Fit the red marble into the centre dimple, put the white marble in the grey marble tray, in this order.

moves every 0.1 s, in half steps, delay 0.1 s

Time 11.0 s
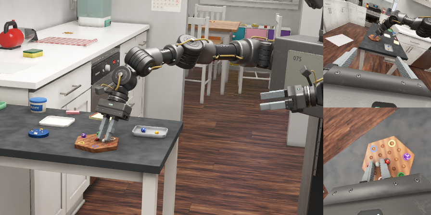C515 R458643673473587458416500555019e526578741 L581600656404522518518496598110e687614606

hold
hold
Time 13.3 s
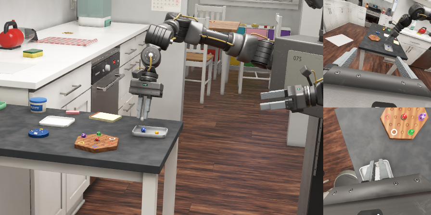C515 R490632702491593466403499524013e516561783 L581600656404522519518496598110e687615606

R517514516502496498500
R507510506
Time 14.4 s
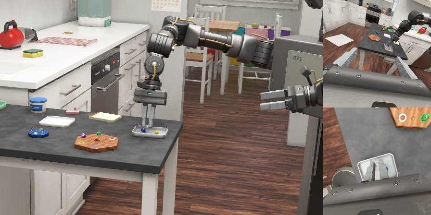C515 R493641706492594467402500521013e514565787 L581600656404522518518496598110e687614606

R502520500
R500512500
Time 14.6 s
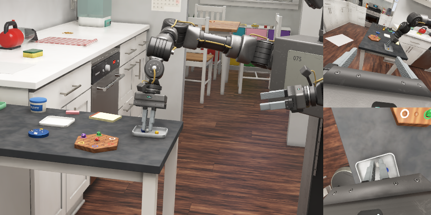C515 R493644706492594467402500521013e514567787 L581600656404522518518496598110e687614606

R500506500500500500510
R500504502500500500508
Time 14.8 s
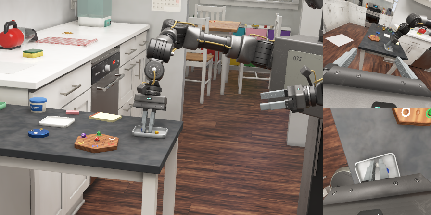C515 R493645706492594467402500521013e514568787 L581600656404522518518496598110e687614606

hold
hold
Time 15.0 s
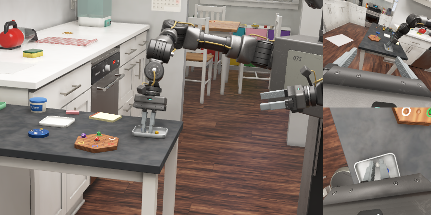C515 R493646706492594467402500521021e514568787 L581600656404522518518496598110e687614606

hold
hold
R500480500e504480501
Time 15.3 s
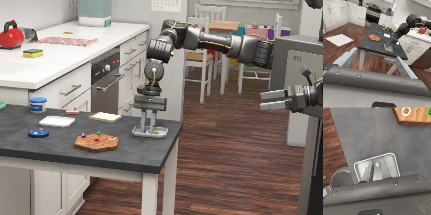C515 R493646706492594467402500521021e514568787 L581600656404522518518496598110e687614606

R500458500500500500540
R502434502500500500540
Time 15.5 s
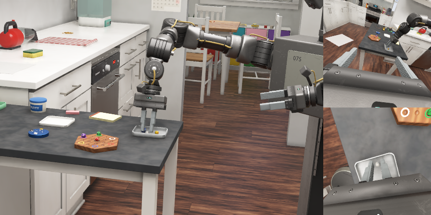C515 R493643706492594467402500521021e514567787 L581600656404522518518496598110e687615606

R505422507500500500540
R503416515500500500540
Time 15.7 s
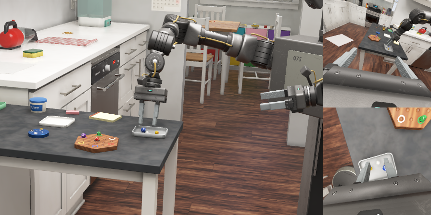C515 R493636706492594467402500521046e515563787 L581600656404522518518496598110e687615606

R504420521500500500540
R504436519500500500540
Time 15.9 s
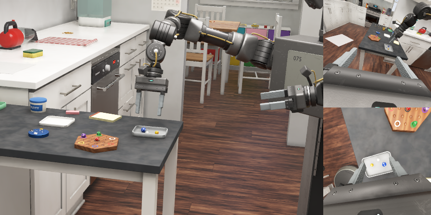C515 R493627708492594467402500521075e516558789 L581600656404522518518496598110e687615606

R503458515500500498528
R503478507
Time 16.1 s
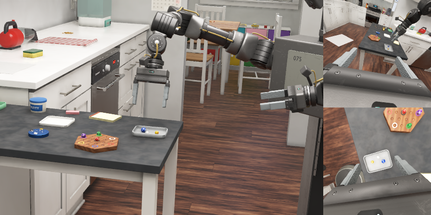C515 R494621710492594466402500521104e517555792 L581600656404522519518496598110e687615606

hold
hold
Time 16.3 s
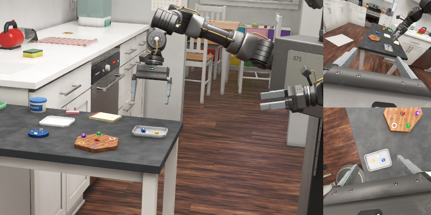C515 R494619711493594467402500521110e517554792 L581600656404522518518496598110e687615606

hold
hold
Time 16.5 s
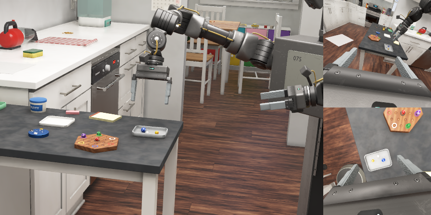C515 R494619711493594467402500521110e517554792 L581600656404522518518496598110e687614606

hold
hold
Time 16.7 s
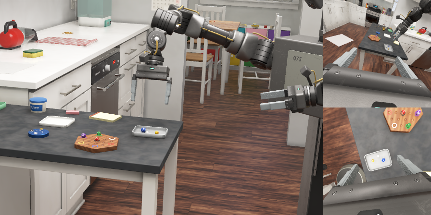C515 R494619711493594467402500521110e517554792 L581600656404522518518496598110e687614606

hold
hold
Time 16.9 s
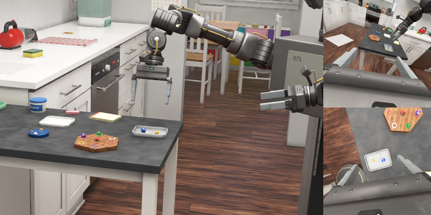C515 R494619711493594467402500521110e517554792 L581600656404522518518496598110e687614606

hold
hold
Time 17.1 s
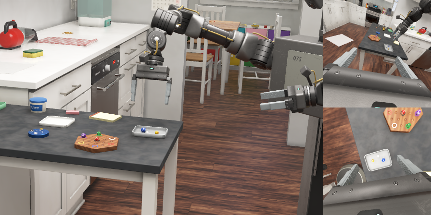C515 R494619711493594467402500521110e517554792 L581600656404522518518496598110e687614606

done
